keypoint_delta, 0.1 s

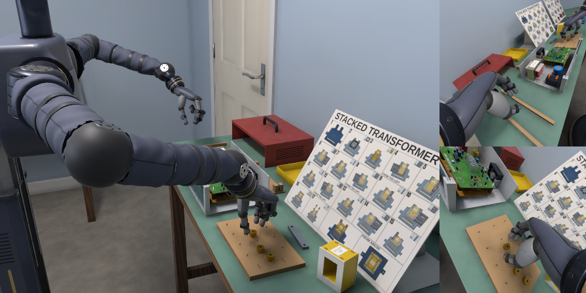R 73 530 823, 0 100 0, 65 0 76, 36, tips 15 21 124, 24 72 125, 6 72 125, -10 41 66, -22 39 59. L -113 444 1388, 2 92 -40, -95 14 27, 22, tips 14 -28 124, 24 -65 125, 6 -65 125, -10 -41 66, -22 -39 60. Base. Camera 1397, -1 37 93, 100 2 0

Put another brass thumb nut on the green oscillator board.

R500506500505500506495500495t500505500i500497500m500496500r500500499l500500500 L500500500504499499496501501t500500500i500500500m500500500l500500500 B500500500
